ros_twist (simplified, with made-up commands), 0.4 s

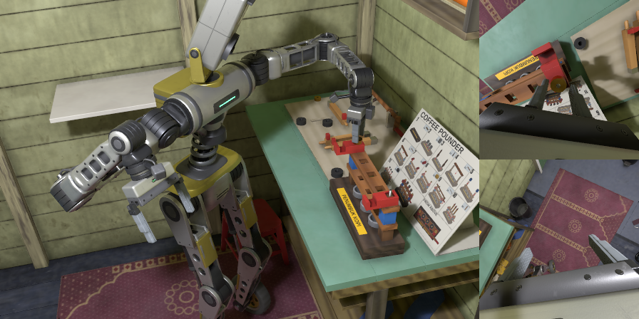R 336 -471 421, 42 0 -91, 0 -100 0, 110. L 388 322 240, 0 0 -100, -13 99 0, 40. Base. Camera 1028 -1013 1162, -54 62 -57, 78 62 -7

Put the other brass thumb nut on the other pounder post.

right_twist: {linear: {x: 0.000, y: 0.000, z: 0.000}, angular: {x: 0.00, y: 0.00, z: 0.00}}
right_gripper: {position: 0.110}
left_twist: {linear: {x: -0.015, y: 0.102, z: 0.070}, angular: {x: 0.05, y: -0.12, z: 0.53}}
left_gripper: {position: 0.049}
cmd_vel: {linear: {x: 0.000, y: 0.000}, angular: {z: 0.000}}
